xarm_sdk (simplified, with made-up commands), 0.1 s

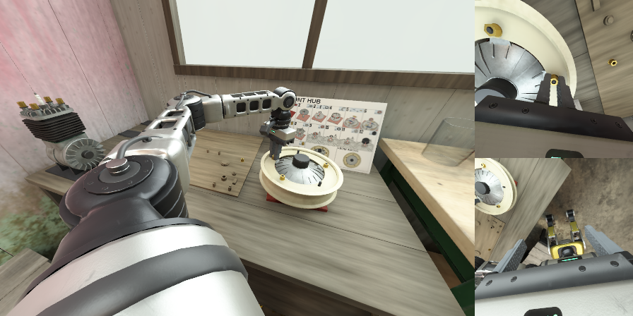R 340 25 488, 0 0 -100, 0 -100 0, 110. L 463 441 114, 0 0 -100, -4 100 0, 13. Base. Head 60 35. Camera 85 76 450, 42 71 -57, 86 -51 0
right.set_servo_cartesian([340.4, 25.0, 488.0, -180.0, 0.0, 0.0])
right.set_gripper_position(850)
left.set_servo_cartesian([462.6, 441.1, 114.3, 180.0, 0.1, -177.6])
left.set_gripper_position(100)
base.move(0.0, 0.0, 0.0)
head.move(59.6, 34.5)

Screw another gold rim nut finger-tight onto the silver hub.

left.set_servo_cartesian([462.7, 440.8, 114.5, 180.0, 0.1, -177.8])
left.set_gripper_position(2)
head.move(59.5, 34.5)
